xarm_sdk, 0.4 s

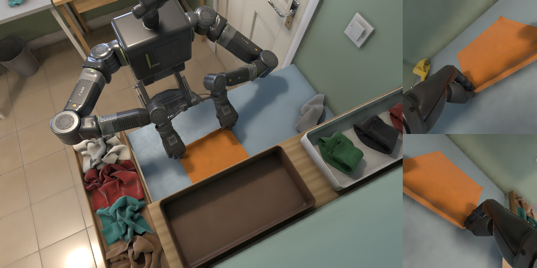R 473 -107 33, 0 1 -100, 100 8 0, 0, tips 12 45 124, 21 49 125, 4 54 126, -13 47 121, -28 49 110. L 456 113 33, 0 0 -100, -100 -7 0, 0, tips 15 -37 126, 20 -52 126, 4 -52 126, -12 -47 122, -28 -49 109. Base. Camera 846 -160 1043, -37 15 -92, 45 89 -3
right.set_servo_cartesian([473.0, -106.7, 32.9, 179.8, -0.4, 94.5])
right.set_gripper_position(0)
right.move_thumb(11.9, 45.0, 123.7)
right.move_index(21.1, 49.3, 124.9)
right.move_middle(3.7, 53.7, 126.4)
right.move_ring(-12.6, 47.1, 121.2)
right.move_little(-28.0, 48.9, 109.5)
left.set_servo_cartesian([455.8, 113.2, 33.4, -179.8, -0.1, -85.9])
left.set_gripper_position(1)
left.move_thumb(14.6, -37.1, 125.8)
left.move_index(20.1, -52.2, 126.1)
left.move_middle(4.4, -52.1, 125.9)
left.move_ring(-12.4, -47.4, 121.8)
left.move_little(-28.0, -49.1, 109.2)
base.move(0.0, 0.0, 0.0)

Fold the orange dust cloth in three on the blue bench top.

right.set_servo_cartesian([473.8, -107.9, 36.2, 180.0, 0.1, 94.4])
right.move_thumb(18.8, 73.8, 108.9)
right.move_index(19.1, 34.7, 118.1)
right.move_middle(4.7, 43.1, 121.3)
right.move_ring(-12.5, 47.3, 121.6)
right.move_little(-27.8, 49.3, 109.1)
left.set_servo_cartesian([456.5, 114.5, 36.5, -179.8, 0.0, -85.8])
left.set_gripper_position(0)
left.move_thumb(18.9, -73.4, 109.1)
left.move_index(19.3, -32.7, 117.6)
left.move_middle(4.9, -42.5, 120.9)
left.move_ring(-12.4, -47.6, 121.8)
left.move_little(-27.7, -49.4, 109.2)
base.move(-0.2, 0.0, 0.0)
